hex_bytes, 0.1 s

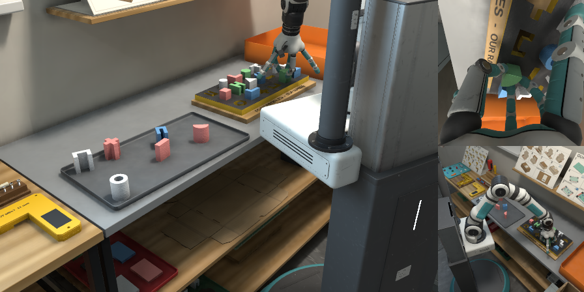R 226 549 1539, -4 98 19, -23 -20 95, 30, tips 0 -23 146, 108 -35 133, 14 19 146, -14 19 146, -106 -34 136. Base. Camera 1410, -1 48 88, 100 2 0

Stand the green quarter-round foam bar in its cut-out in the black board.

7F681C82A889819804D31800800800800800800800800800800800800800800800800800800
